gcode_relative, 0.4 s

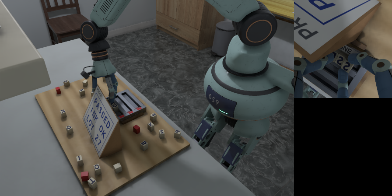R 433 -232 864, 7 37 -93, -10 -92 -38, 26, tips 0 -25 146, 16 9 147, -16 9 147. Base. Camera 723 435 1429, -45 -64 -62, -82 58 0

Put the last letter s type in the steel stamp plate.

G91 G1 X0.2 Y2.2 Z-5.8 A0.0 B0.0 C0.0 S10.3
